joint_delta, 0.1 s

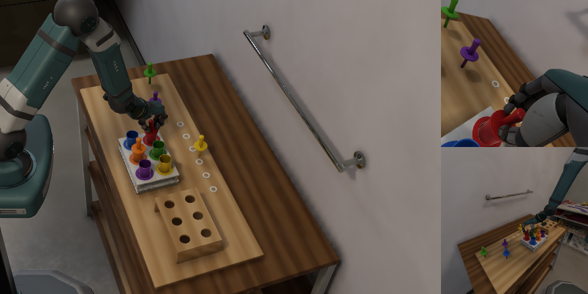R joints -40 36 129 -26 3, 420 326 925, 3 7 -100, 79 62 7, 17, tips 15 33 123, 24 65 125, 7 64 125. Torso joints 724. Base. Camera 388 -1052 2302, 13 68 -72, 99 -8 10

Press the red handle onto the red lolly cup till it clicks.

R490490496514495522t500485501i500504500m500510500 B500500500
